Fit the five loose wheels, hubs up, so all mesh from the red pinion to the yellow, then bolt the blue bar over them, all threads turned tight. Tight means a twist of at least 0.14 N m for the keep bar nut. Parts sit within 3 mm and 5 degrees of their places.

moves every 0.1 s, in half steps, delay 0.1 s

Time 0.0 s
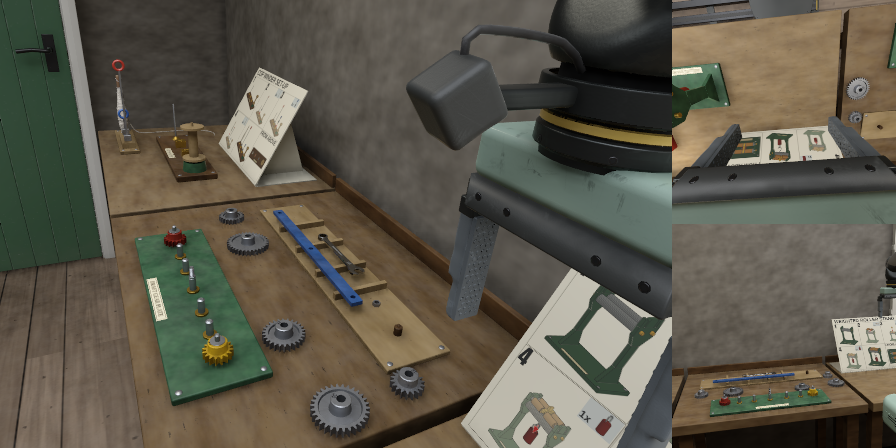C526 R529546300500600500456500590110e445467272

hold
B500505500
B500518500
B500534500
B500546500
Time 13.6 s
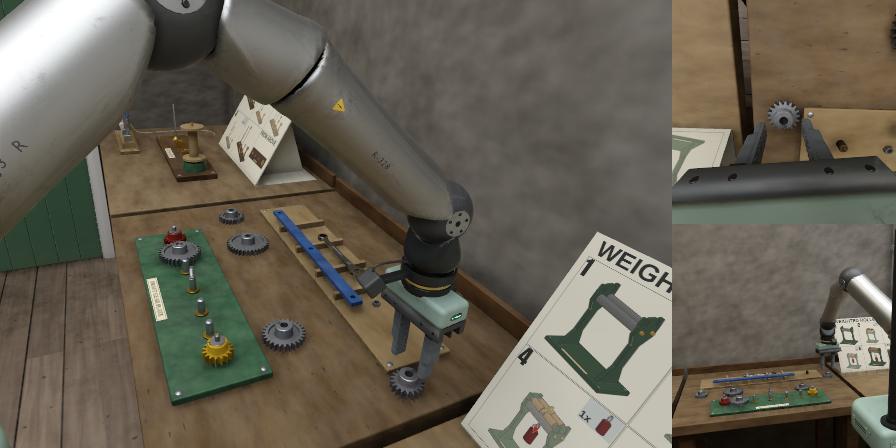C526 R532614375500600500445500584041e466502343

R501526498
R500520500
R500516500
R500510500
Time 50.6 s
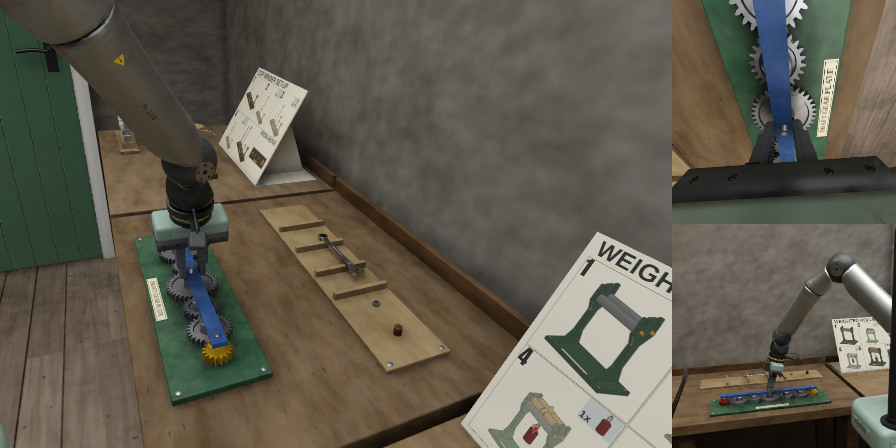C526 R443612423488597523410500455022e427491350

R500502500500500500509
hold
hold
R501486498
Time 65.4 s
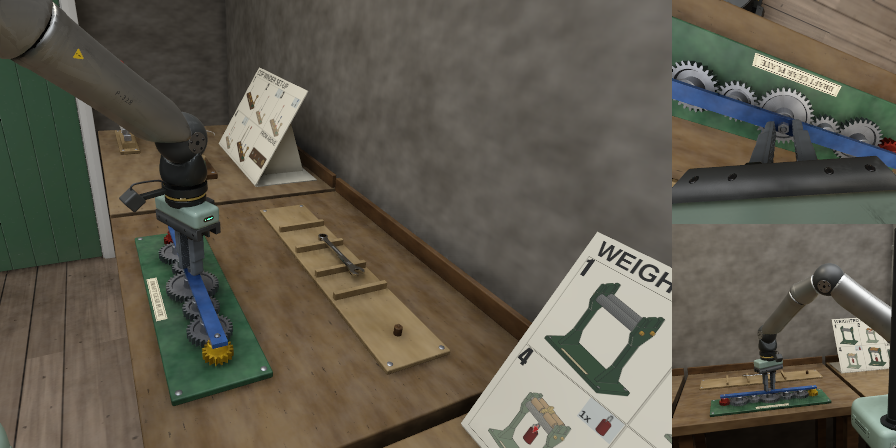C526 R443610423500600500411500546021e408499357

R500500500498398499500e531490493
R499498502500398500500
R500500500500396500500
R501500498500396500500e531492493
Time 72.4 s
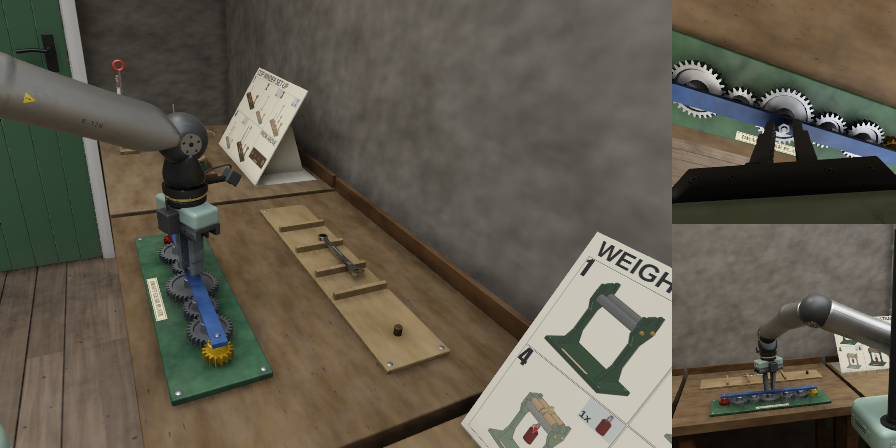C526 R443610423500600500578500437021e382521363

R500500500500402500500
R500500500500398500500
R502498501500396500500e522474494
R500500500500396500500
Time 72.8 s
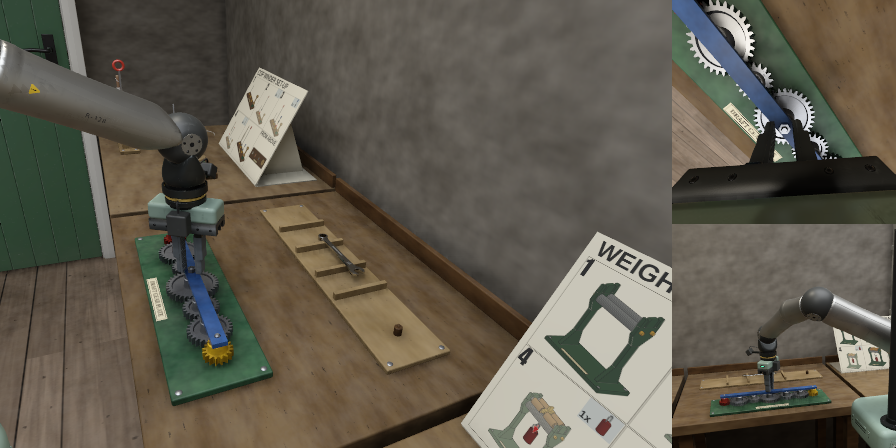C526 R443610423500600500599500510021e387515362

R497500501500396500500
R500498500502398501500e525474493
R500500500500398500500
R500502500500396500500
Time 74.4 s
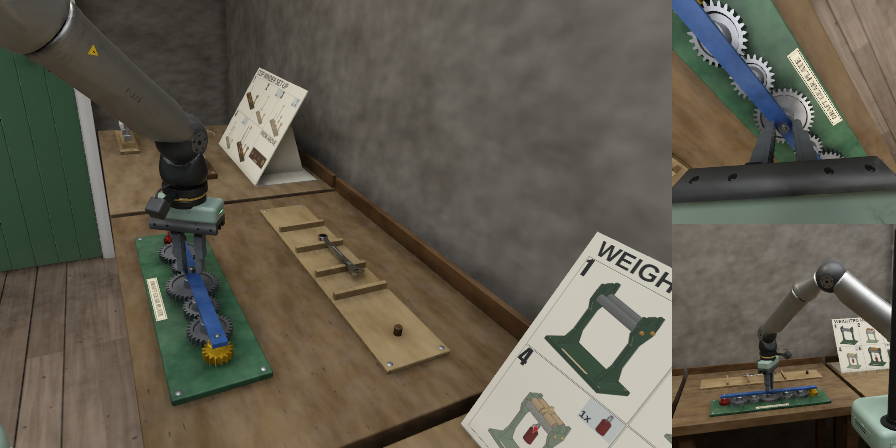C526 R443610423500600500401500489021e414498356

R500498500500398500500
R500498500500396500500
R500500500500396500500e528494495
R500500500500398500500
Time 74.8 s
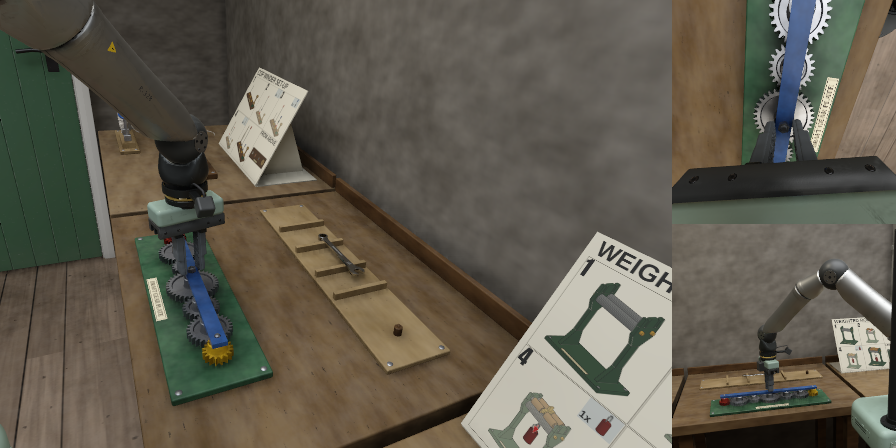C526 R443610423500600500430500428021e421496355

R498500499500398500500
R502500501500396500500
R500500500500396500500
R500500500500398500500e528498495
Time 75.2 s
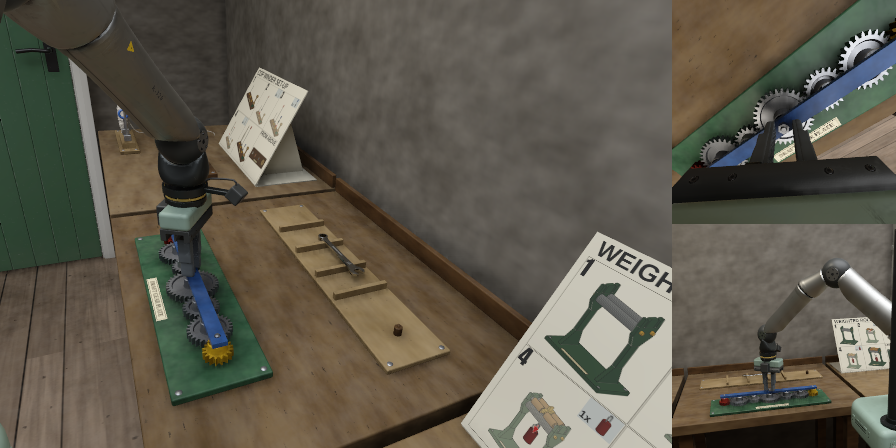C526 R443610423500600500501500400021e428496353

R500500500500398500500
R500500500500404500500
R500500500502442501500
R500500500502480501500
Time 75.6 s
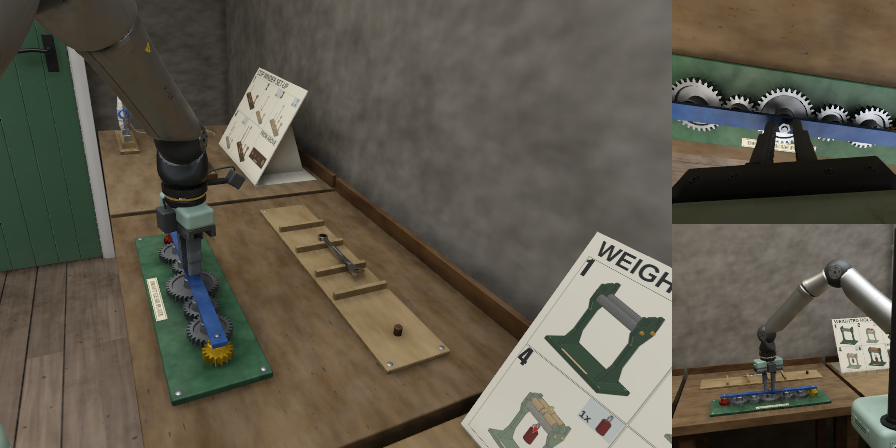C526 R443610423500600500570499429021e435496352

hold
R500500500500502500493
hold
R500500500500500500495
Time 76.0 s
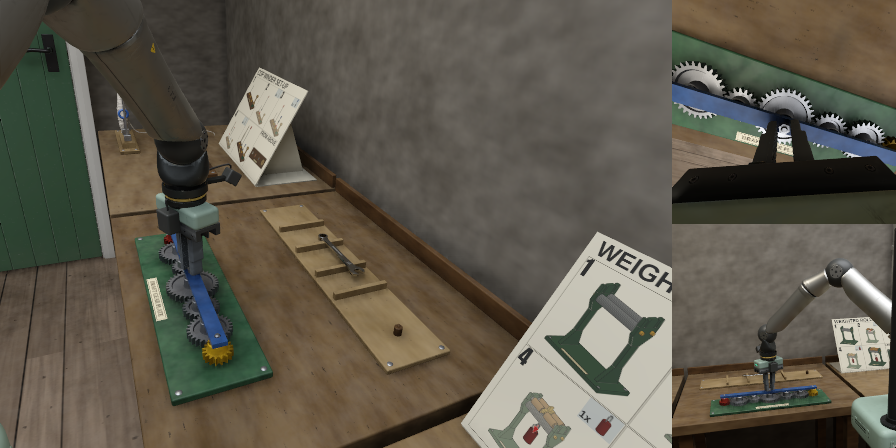C526 R443610423500600500576500435014e436495352

hold
R500500500500500500496
hold
R500500500500500500496
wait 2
R500500500500546500500
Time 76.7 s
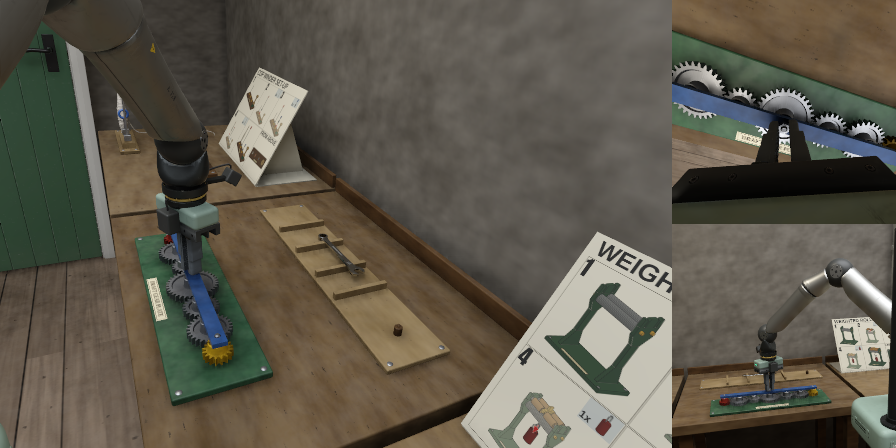C526 R443610423500600500576500435012e436495352

R500502500500592500500
R500502500500608500500e459502509
R500502500500608500500
R500502500500608500500
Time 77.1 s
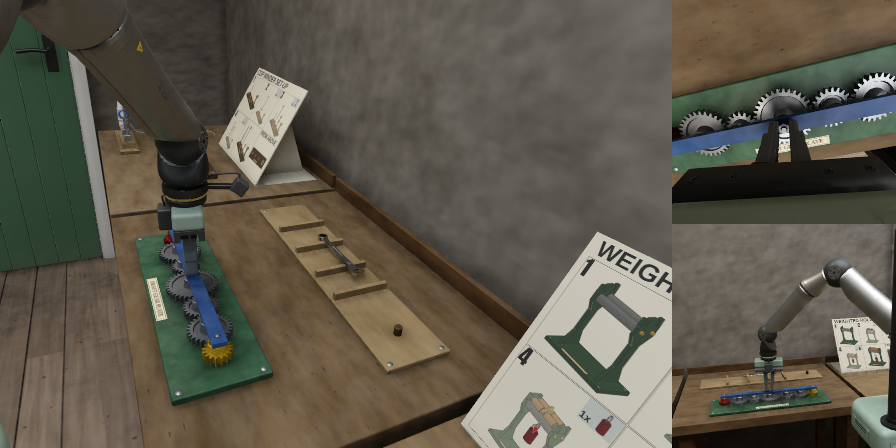C526 R443610423500600500511500401012e429495353

R500500500500608500500
R500500500500608500500e459506509
R500502500500608500500
R500502500500608500500
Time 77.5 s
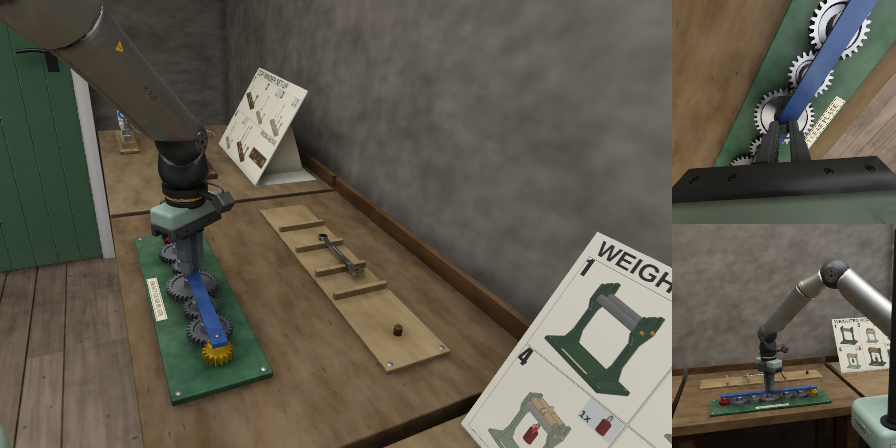C526 R443610423500600500435500424012e420496355

R500502500500608500500
R500502500500608500500e461510510
R500502500500606500500
R500502500500606500500
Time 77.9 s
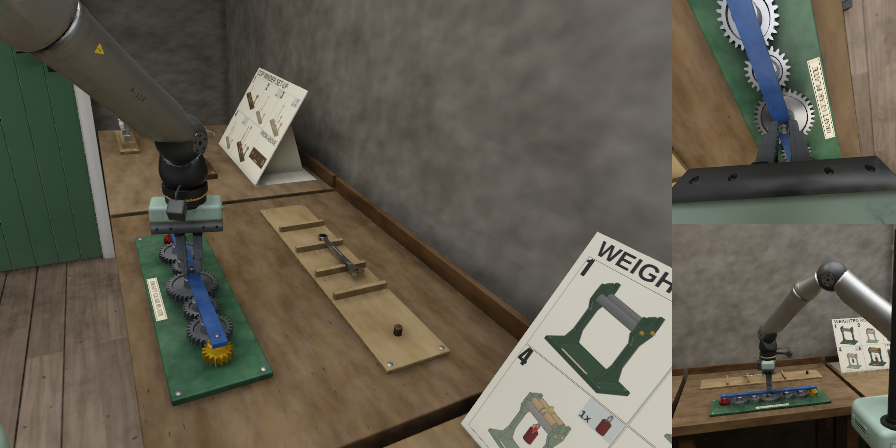C526 R443610423500600500401500486012e415497356

R500502500499608502500e461516510
R500502500499608502500
R500502500500608500500
R500502500498608499500
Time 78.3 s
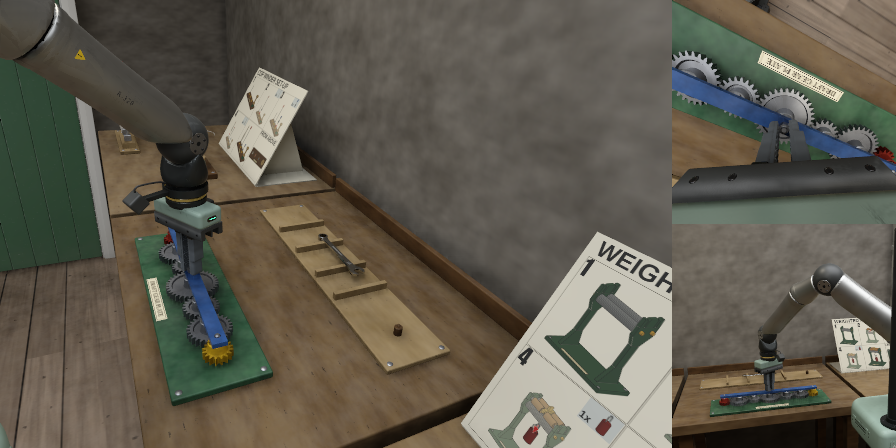C526 R443610423500600500422499563012e407500358

R500500500498608499500
R500500500500608500500e462524508
R500500500500608500500
R500500500500608500500
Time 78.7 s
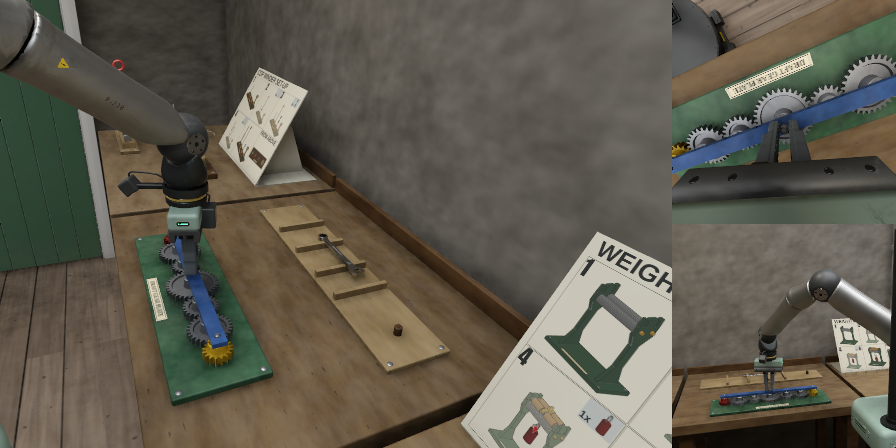C526 R443611423499600500493500600012e399504359

R500500500500608500500
R500500500500608500500e464528509
R500500500498608499500
R500500500498608499500
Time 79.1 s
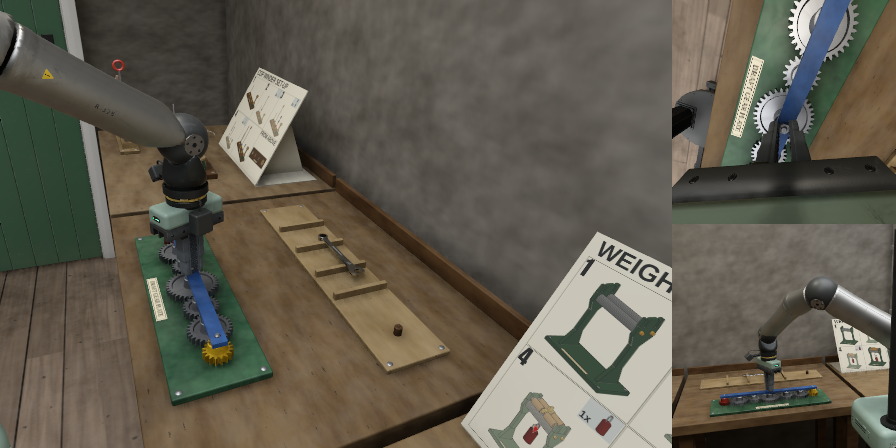C526 R443611423500600500569500573012e392510361

R500502500500608500500
R500502500500606500500e471532507
R500502500500606500500
R500500500500598500500
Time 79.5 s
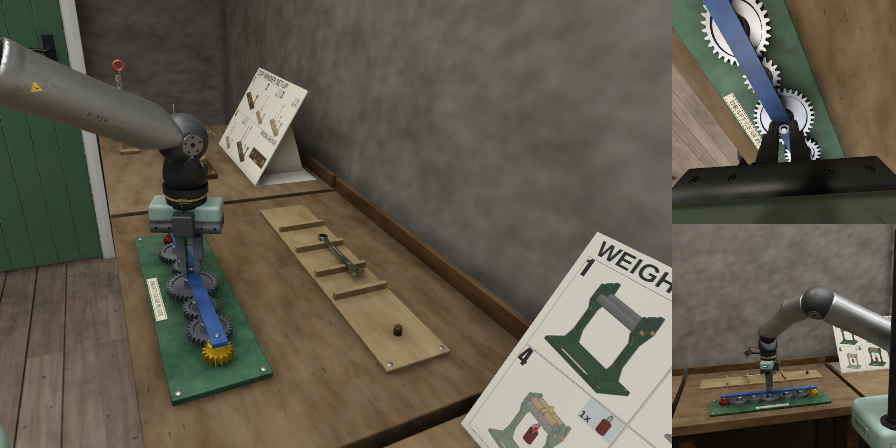C526 R443611423500600500599500489012e385518363

R500500500500586500500
R500500500500572500500e483522504
R500500500500556500500
R500500500498532499500
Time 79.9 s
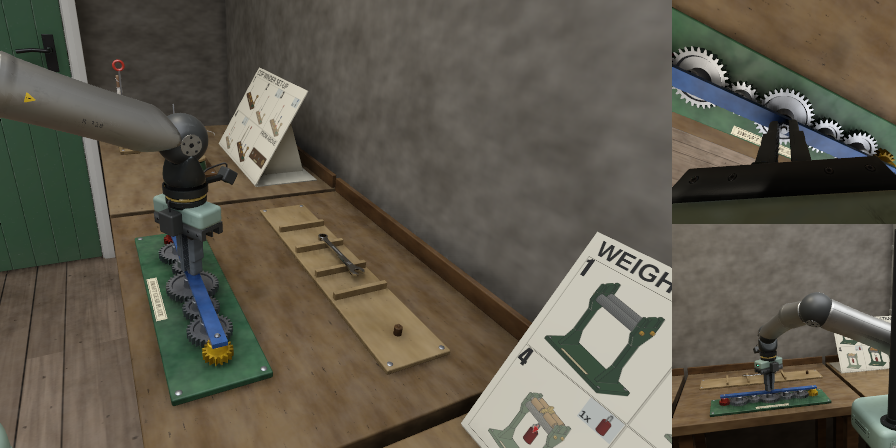C526 R443611423500600500580500440012e381522363

R500500500500512500500
hold
hold
R500500500500502500514
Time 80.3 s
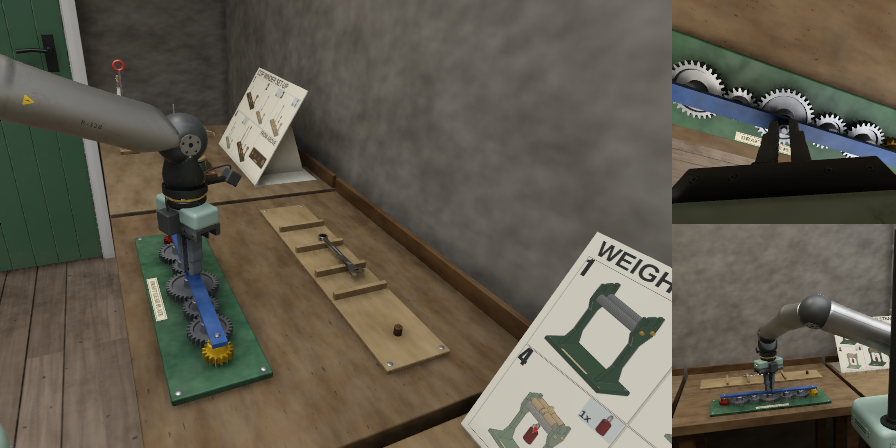C526 R443611423500600500577500436012e381522364

hold
hold
hold
R500490500500502500513
R500470500
